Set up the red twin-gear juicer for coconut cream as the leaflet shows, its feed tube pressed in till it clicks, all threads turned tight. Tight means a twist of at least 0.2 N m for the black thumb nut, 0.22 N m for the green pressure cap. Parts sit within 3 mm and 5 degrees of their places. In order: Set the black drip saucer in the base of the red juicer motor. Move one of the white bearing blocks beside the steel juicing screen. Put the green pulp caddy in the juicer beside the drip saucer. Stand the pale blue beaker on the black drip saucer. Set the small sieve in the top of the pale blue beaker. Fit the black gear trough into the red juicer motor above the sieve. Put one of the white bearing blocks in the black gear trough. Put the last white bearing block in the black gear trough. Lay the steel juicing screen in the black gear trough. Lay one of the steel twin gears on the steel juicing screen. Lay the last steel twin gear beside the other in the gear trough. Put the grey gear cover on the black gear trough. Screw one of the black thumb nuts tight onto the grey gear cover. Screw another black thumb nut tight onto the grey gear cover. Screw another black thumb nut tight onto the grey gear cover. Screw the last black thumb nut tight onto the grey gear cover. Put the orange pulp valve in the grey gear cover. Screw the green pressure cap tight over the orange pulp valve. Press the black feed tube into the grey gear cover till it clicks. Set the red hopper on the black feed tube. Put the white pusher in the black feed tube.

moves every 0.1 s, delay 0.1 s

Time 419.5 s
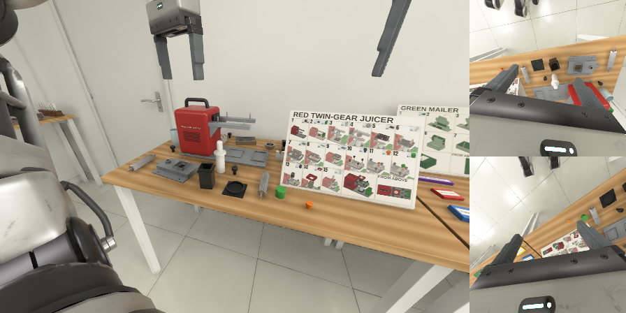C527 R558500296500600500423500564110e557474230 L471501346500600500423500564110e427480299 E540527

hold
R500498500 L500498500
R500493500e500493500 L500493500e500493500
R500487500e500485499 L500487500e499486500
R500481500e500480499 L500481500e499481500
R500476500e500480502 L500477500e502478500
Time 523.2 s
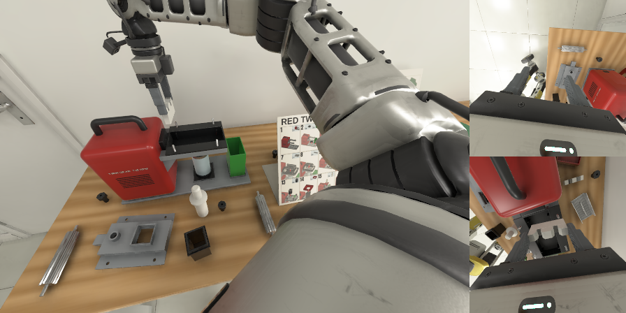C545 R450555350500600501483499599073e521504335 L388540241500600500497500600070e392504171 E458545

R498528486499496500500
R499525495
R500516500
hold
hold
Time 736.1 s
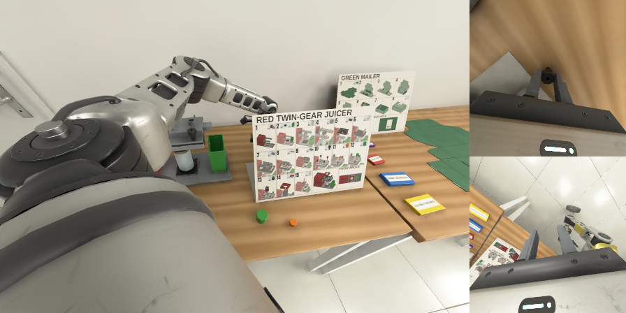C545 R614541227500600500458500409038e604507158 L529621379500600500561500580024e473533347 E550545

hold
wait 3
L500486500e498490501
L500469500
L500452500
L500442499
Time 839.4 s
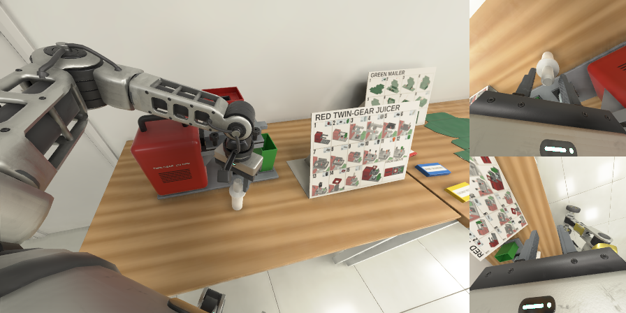C545 R598541287500600500513500401038e626508223 L503597316500600500416500554046e433524320 E518545

hold
hold
L500500500500500500460
L500500500500500500460
L500500500500500500472
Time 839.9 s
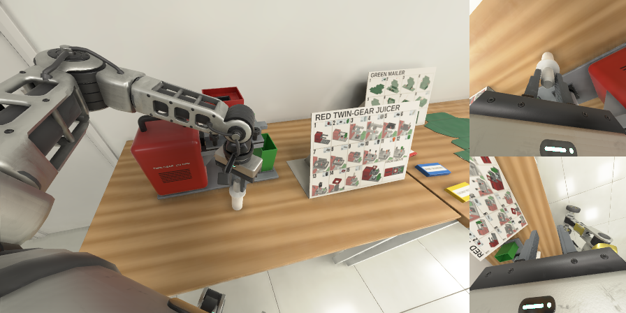C545 R598541287499600500513500401038e626508223 L503598316500600500416500554023e433524320 E518545

hold
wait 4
L500485500
L500469500500499500500
L499455503500497500500e495474495
L498447506500494500500
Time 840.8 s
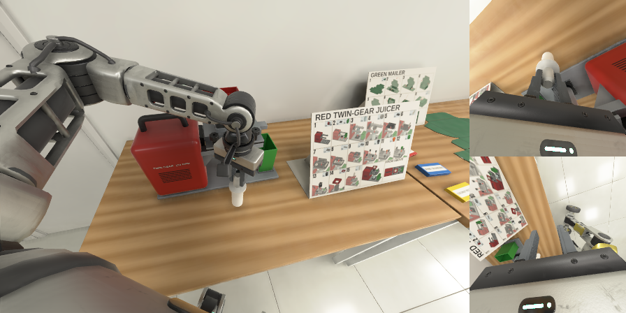C545 R598541287499600500513500401038e626508223 L502586316500600500415500552023e432518319 E518545

L498440510500490500500
L497438514500488501500
L496437516500487501500
L495436516500486500500e499471490
L495436516500485500500
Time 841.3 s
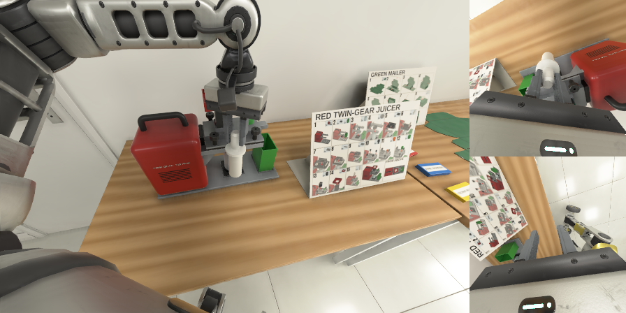C545 R598541287500600500513500401038e625507223 L500553323500600500405500532023e429503315 E518545

L496437516500485500500
L496438517500485500500
L496437517501485500500e512469486
L495439519500485500500e515460478
L494444523500485500500e520460475
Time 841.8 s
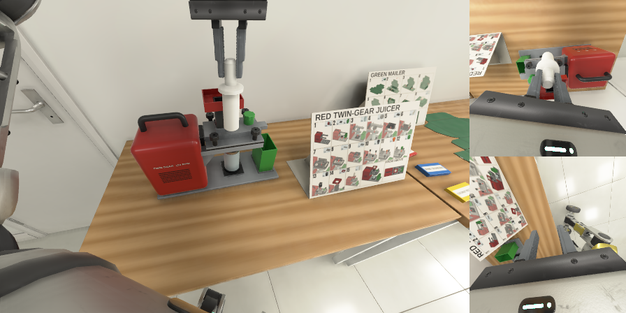C545 R598541287500600500513500401038e626508223 L498519333500600499400500504023e435487307 E518545

L491459533501486500500e522472482
L488476541501487500500e524487493
L487497544501488500500e520502504
L489514541501490500500e514511511
L493524527501493501500e502512511
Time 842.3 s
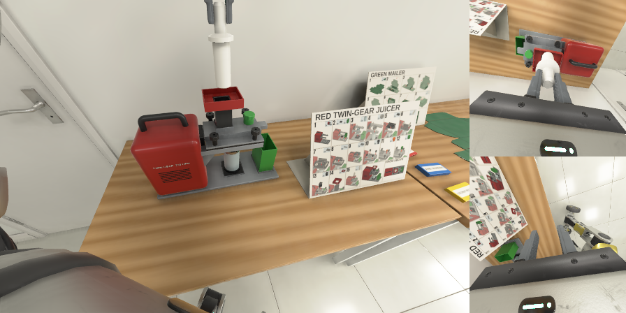C545 R598541287500600500513500401038e626508223 L492510354500600500402500480023e446482305 E518545

L497525512e493509507
L499516502500499500500
L500506500
hold
hold
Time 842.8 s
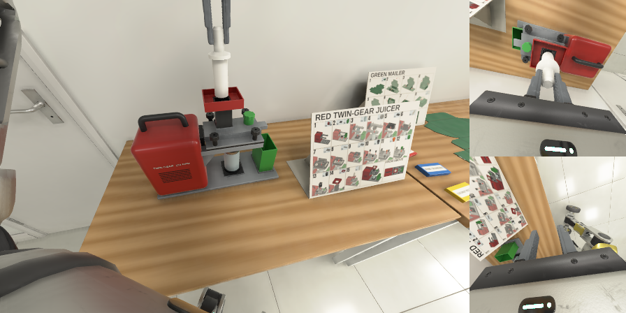C545 R598541287500600500513500401038e626508223 L491516356500600500402500478023e444485307 E518545

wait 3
L499501499501500500500
L499502499
L499504499
L500507499
L500507500
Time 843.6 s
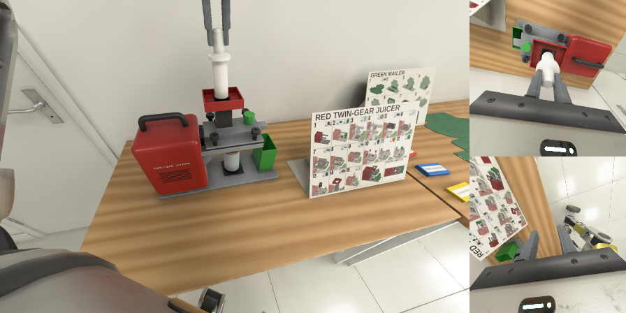C545 R598541287499600500513500401038e626508223 L491518355500600501402500478023e442485307 E518545

L500506500
L500505500
L500504500
hold
hold
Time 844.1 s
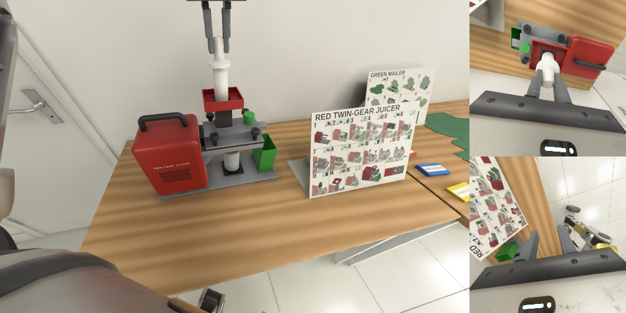C545 R598541287499600500513500401038e626508223 L491521355500600501402500478023e441486308 E518545

hold
L500510500
L500520500
L499524500
L499523500
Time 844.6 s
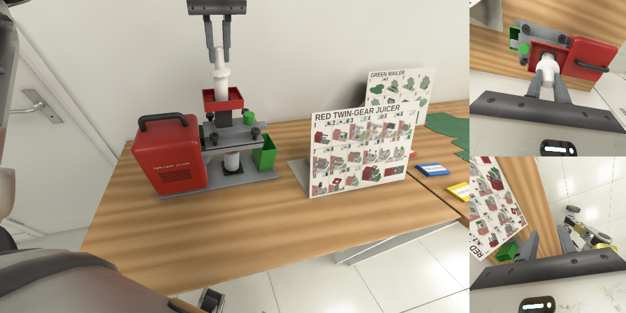C545 R598541287499600500513500401038e626508223 L491528355500600501402500478023e438488309 E518545

L500523500
L500524500e494505502
L500524500
L500521500
L500515500
